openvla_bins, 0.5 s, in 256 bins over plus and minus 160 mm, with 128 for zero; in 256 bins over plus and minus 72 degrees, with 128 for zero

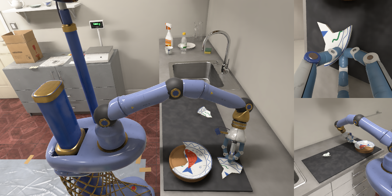R 383 279 835, -20 97 10, 45 0 90, 3, tips 0 -11 147, 7 5 146, -7 5 146. Base. Camera 767, -7 -82 -57

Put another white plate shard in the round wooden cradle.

128 120 122 128 128 128 0 128 129 128 128 128 128 128 128 128 128 128 128
